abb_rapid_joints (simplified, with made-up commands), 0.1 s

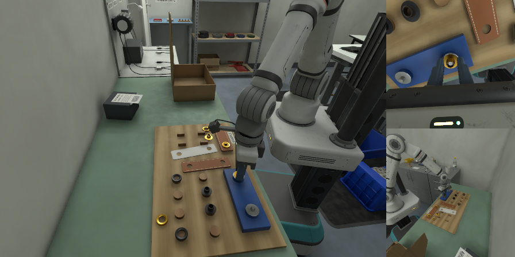R joints -58 25 112 0 43 58, 316 409 55, -1 0 -100, 0 -100 0, 24. Torso joints 410. Camera 396 825 501, 11 -80 -60, -99 -16 3
MoveAbsJ [-57.9,25.4,112.2,0.4,42.6,57.5], v10, fine, tool0;
g_MoveTo 23.8;
Set_torso [410.2];

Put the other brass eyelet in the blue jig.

MoveAbsJ [-57.7,24.4,112.0,0.4,43.8,57.4], v40, fine, tool0;
